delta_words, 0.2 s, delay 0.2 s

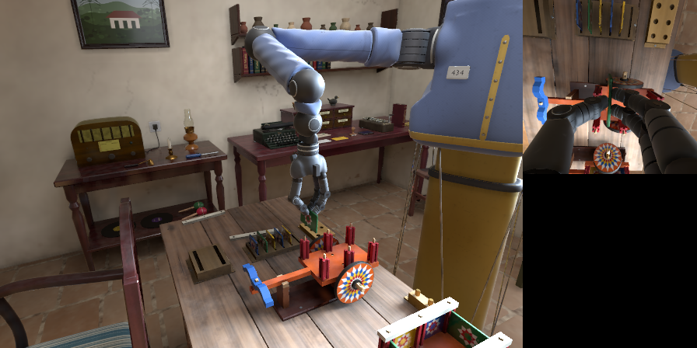R 126 426 839, 2 100 1, 91 -3 41, 0, tips 0 -12 176, 15 11 178, -15 11 178. Base. Camera 676, -1 34 94, 100 4 0

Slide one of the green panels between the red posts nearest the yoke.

R right 3 up 8 near 73 tipaway 0 close 1t500511495i500493497m500492497 B500500500
